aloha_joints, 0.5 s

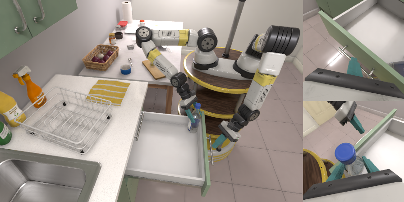R joints -106 -76 -123 139 68 -28 1, 436 -101 753, 24 57 -79, 92 -39 0, 65. L joints -9 58 -12 122 131 32 4, 573 35 711, 36 -40 -85, -75 -66 0, 0. Camera 1232 -96 1579, -69 -26 -68, -35 94 -1
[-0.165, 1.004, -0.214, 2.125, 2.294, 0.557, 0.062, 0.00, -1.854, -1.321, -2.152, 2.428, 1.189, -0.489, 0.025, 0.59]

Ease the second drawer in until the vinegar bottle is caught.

[-0.164, 1.004, -0.213, 2.124, 2.293, 0.556, 0.063, 0.00, -1.855, -1.319, -2.152, 2.427, 1.194, -0.487, 0.023, 0.85]
